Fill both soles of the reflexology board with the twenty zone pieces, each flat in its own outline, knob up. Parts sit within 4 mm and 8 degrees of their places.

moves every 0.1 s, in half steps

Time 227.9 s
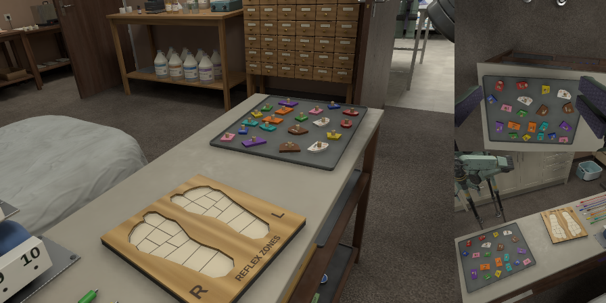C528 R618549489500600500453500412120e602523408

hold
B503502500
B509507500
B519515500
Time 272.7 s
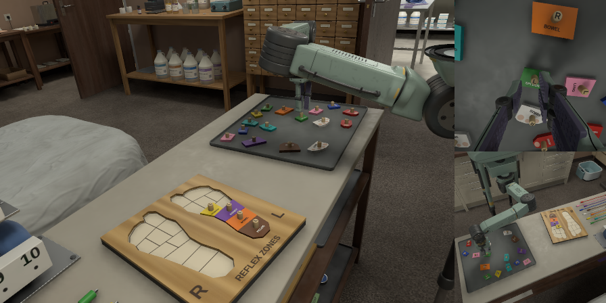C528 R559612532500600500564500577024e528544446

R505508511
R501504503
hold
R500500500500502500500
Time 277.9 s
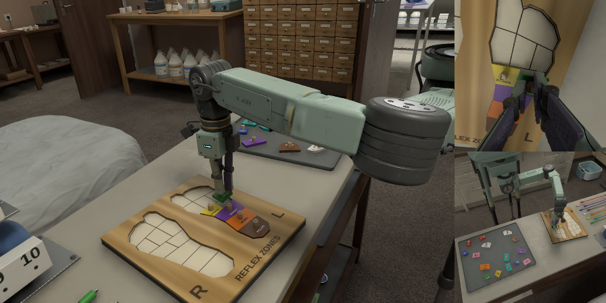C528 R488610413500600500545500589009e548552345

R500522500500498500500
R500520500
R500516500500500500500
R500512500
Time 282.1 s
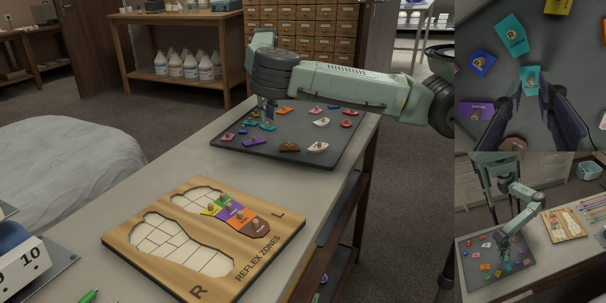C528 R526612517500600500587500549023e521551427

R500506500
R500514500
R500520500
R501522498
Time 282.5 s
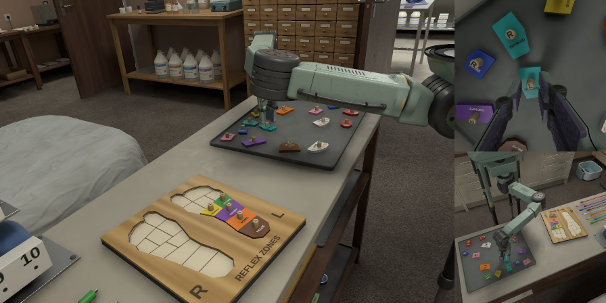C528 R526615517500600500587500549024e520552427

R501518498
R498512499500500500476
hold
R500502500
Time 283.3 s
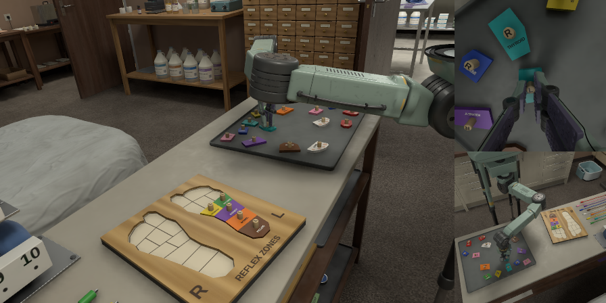C528 R526618517500600500587500549010e520554427

R500492500
R498480499
R495458489
R487442477500498500500
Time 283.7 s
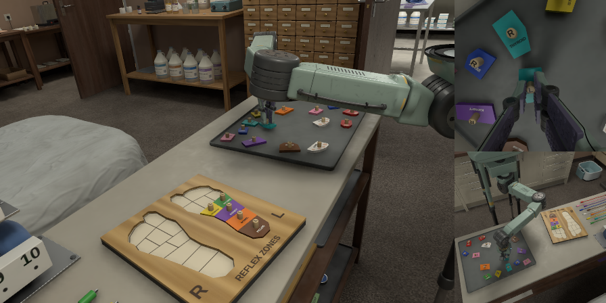C528 R526613516500600500587500549009e520551426

R474446453500496500500
R462462431498496499500
R454482411498496499500
R448494399498494499500
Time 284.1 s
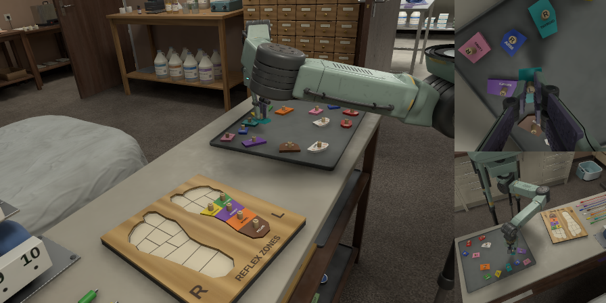C528 R519604502500600500586500551009e520547412

R446500398500494500500e503508400
R444500397500494500500e508510404
R444500394497494501500e514506408
R443500391497494501500
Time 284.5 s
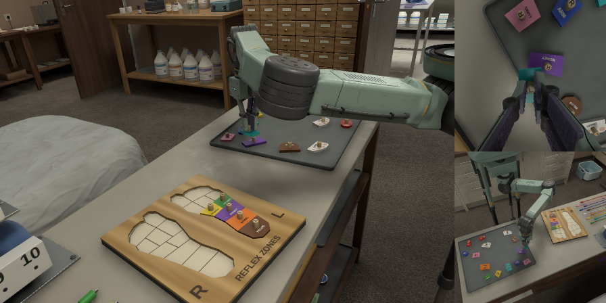C528 R507604480500600500584500555009e522548391

R444500394498494499500
R444500397500494500500
R446502398500494500500
R446500395499494502500
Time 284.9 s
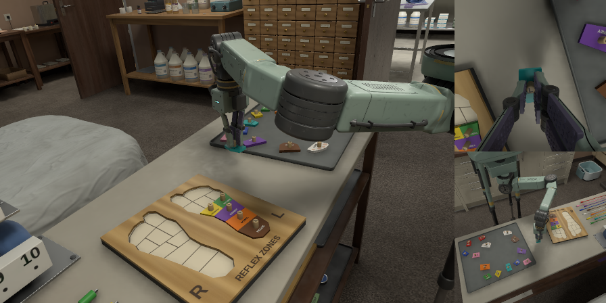C528 R497604460500600501581500558009e528550372

R446500395497494501500
R444500397498494499500
R443500396500494500500
R444500394499494502500
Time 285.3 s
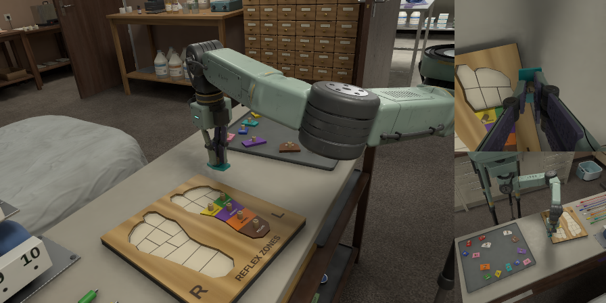C528 R484604434501600501578499562009e535551360

R446502395499494502500
R450506406500494500500
R457512420
R467516439497496501500
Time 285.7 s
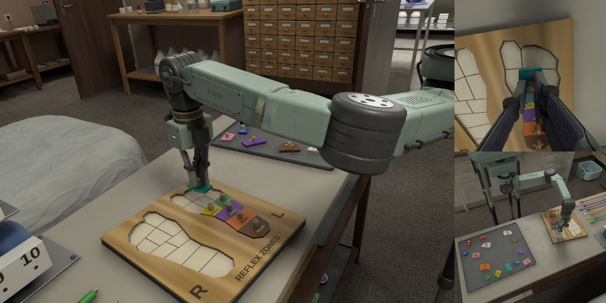C528 R474606414501600501576499565009e540553353

R479514464
R491508484
hold
hold
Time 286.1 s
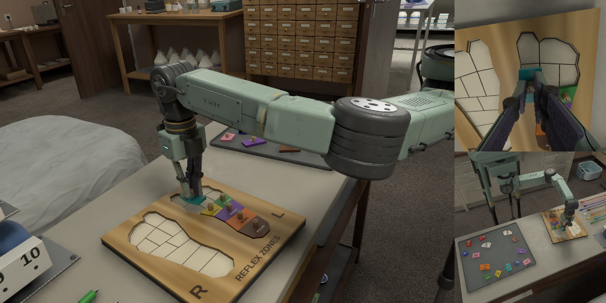C528 R471608409500600499575500566009e541554352

R500500500
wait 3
R500508500
R500516500502502501500
R500522500
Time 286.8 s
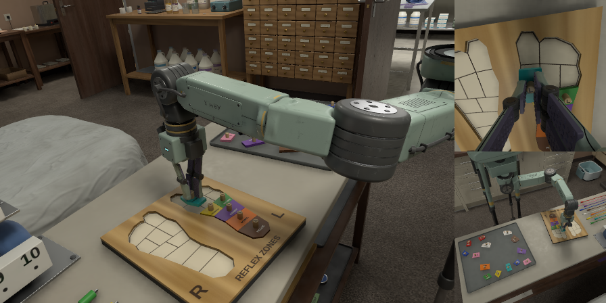C528 R471609409500600500575500566009e541555352

R500522500
R500522500
R500518500
R500512500
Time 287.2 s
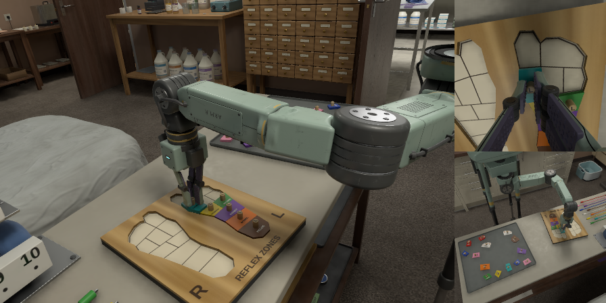C528 R471614409500600500576500565009e541557351

R500508500
hold
hold
R500500500500500500510
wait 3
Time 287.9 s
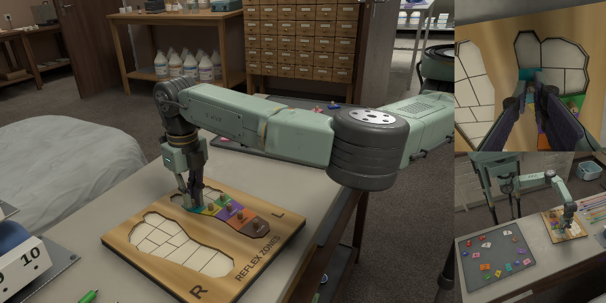C528 R471615409500600500576500565009e541558351

hold
hold
hold
hold
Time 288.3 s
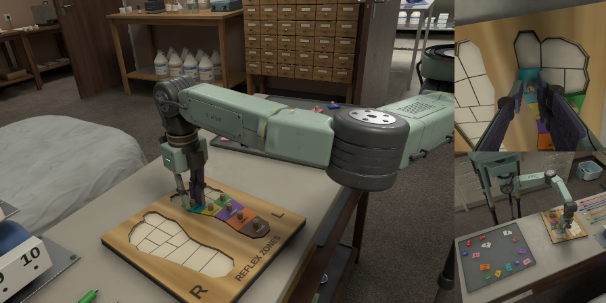C528 R471615409500600500576500565020e541558351

hold
R500492500
R503480502500500500504
R511466512500502500500
R522460527500504500500e499484504
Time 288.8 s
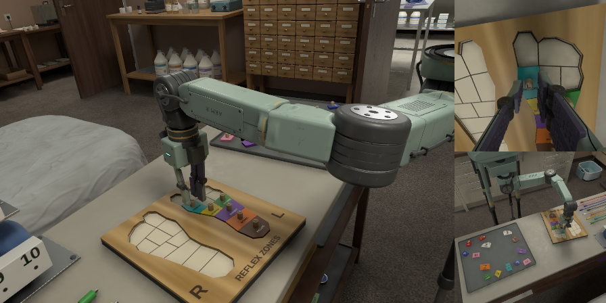C528 R472611410500600500576500565023e541556351

R540470551498508499500e493492510
R555486572498512499500e492492512
R567498589500516500500
R575500597501516498500
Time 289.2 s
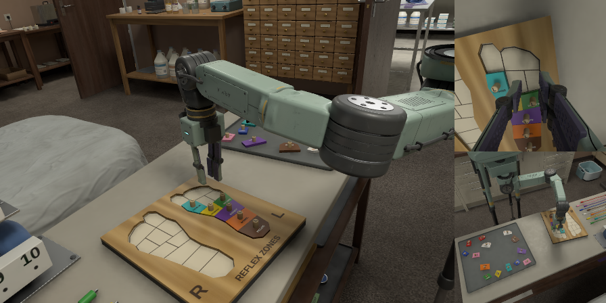C528 R483607424499600499581501559024e539553354

R579500600501518498500
R579500600501518498500
R579500600501516498500
R578500599501516498500
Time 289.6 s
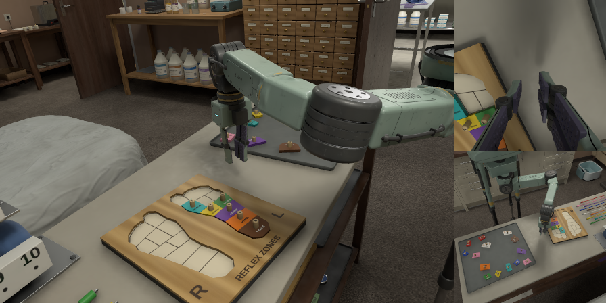C528 R499607445500600500588500548024e534551362

R578500599500518500500
R579500600500518500500
R579500600501516498500
R575500597501516498500e468500582
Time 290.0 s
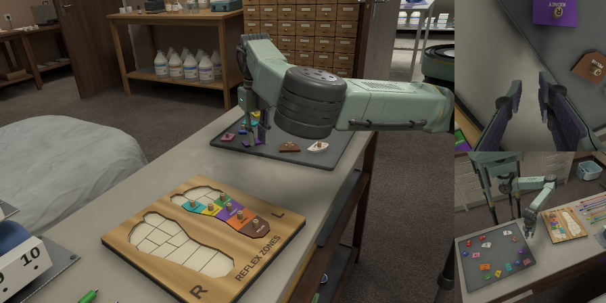C528 R516607467500600499593501537024e526549377

R578500599501518498500
R579500600501516498500
R578500599502516501500
R576500598502516501500
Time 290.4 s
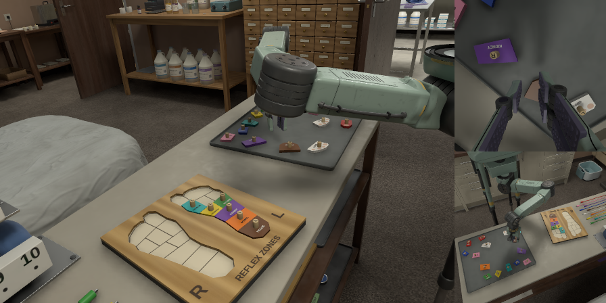C528 R532607488500600499597500525024e521548399

R578500599501518498500
R578500599501518498500
R578500599501516498500
R576500598502516501500
